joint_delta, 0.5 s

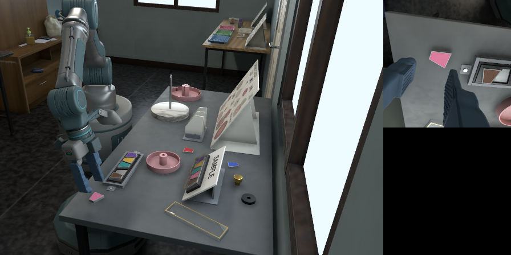R joints 53 39 84 17 56 -70, 454 -472 67, 20 12 -97, -13 99 9, 46. Torso joints 52. Base. Camera 1051 -1055 648, -40 80 -45, 88 48 5

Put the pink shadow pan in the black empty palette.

R509521476528535520500 B500500500
